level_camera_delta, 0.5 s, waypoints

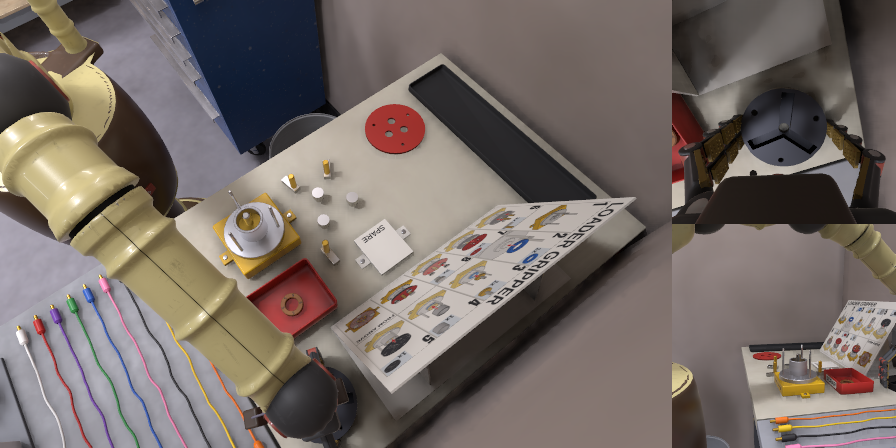R -65 775 15, 0 100 -1, 31 -1 -95, 119. Base. Camera 784, -5 91 41, 100 5 0

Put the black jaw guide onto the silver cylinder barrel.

R494434513500517500489 B500500500
